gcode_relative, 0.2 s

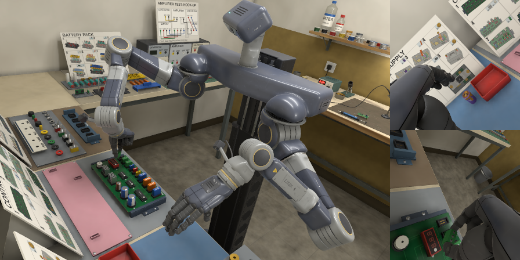R 374 -250 88, -1 1 -100, -78 -63 0, 10, tips 15 29 124, 15 62 126, 7 45 62, -10 42 56, -22 41 51. L 440 235 191, 19 -4 -98, -96 20 -20, 96, tips 15 12 123, 21 -106 124, 4 -106 125, -13 -107 122, -28 -104 102. Base. Camera 832 599 741, -62 -62 -48, -75 64 14

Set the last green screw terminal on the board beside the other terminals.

T1 G91 G1 X-13.2 Y-12.7 Z-5.6 A0.0 B0.1 C-14.3 S0.0
T2 G91 G1 X0.0 Y-0.4 Z0.1
